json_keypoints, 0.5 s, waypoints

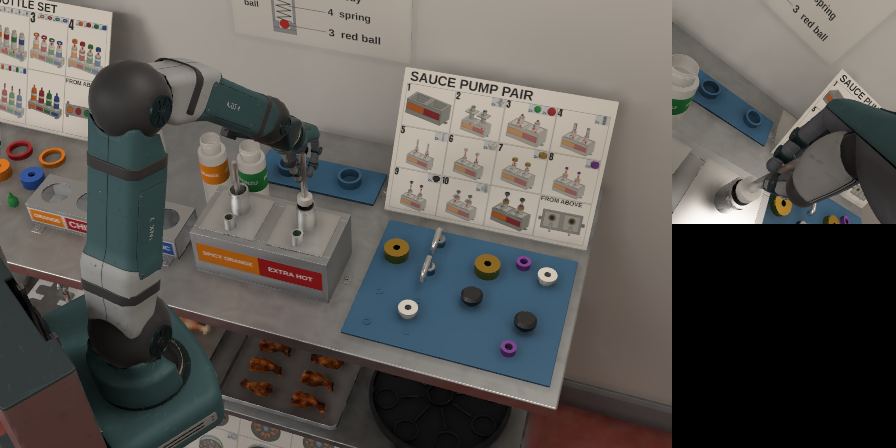R 501 212 240, 0 0 -100, 91 41 0, 3, tips 15 36 124, 21 53 125, 4 56 125. Base. Camera -166 -826 1350, 41 57 -71, 80 -61 -3
{"arm": {"points": [501.5, 212.6, 360.0, 490.4, 207.6, 240.0, 511.7, 217.0, 239.9], "thumb": [14.8, 35.9, 124.2], "index": [21.0, 52.7, 125.5], "middle": [4.2, 55.6, 125.4]}, "base": [0.0, 0.0, 0.000]}

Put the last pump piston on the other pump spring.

{"arm": {"points": [501.5, 213.6, 345.1, 491.8, 209.4, 225.2, 510.1, 217.6, 225.1], "thumb": [15.1, 42.0, 122.3], "index": [20.9, 48.5, 123.9], "middle": [4.7, 52.8, 123.5]}}
